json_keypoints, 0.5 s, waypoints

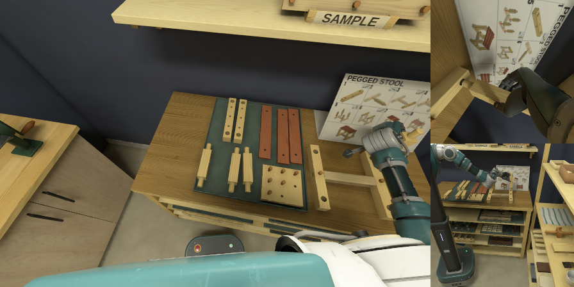R 412 -697 1022, -22 -83 -51, 97 -21 -7, 32, tips 14 21 124, 20 67 125, 5 67 125, -12 66 122, -28 65 109. Base. Head -4 59. Camera 120 -12 1584, 51 -3 -86, -7 -100 0
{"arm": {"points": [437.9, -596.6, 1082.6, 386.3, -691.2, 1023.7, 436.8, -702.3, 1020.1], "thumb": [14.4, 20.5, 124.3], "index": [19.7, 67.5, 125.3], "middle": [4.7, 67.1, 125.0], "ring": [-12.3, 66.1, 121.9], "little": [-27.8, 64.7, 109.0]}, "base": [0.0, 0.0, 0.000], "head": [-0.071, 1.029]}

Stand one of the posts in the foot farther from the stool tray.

{"arm": {"points": [437.9, -596.6, 1072.5, 393.4, -692.8, 1013.2, 429.6, -700.8, 1010.7], "thumb": [17.4, 60.5, 109.3], "index": [20.0, 47.3, 118.3], "middle": [4.4, 56.6, 121.7], "ring": [-11.8, 60.9, 119.9], "little": [-28.8, 62.7, 108.9]}, "base": [0.0, -0.4, 0.000]}
